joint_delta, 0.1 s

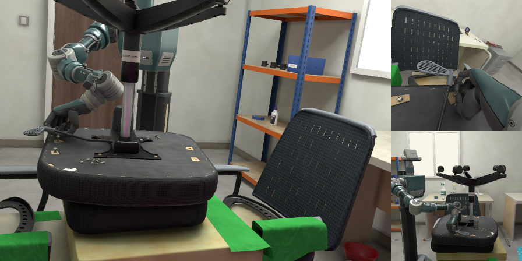R joints 65 -3 -85 66 25 -111 148, 602 63 825, 36 -1 -93, 20 -98 8, 0, tips 12 39 106, 24 54 108, 7 44 74, -10 41 67, -21 40 60. Torso joints 672. Camera 1526 888 1144, -91 -37 -21, -40 91 11

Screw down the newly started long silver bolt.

R500499500498500501500501t497496500i503504500m500500499r500500499l500500500
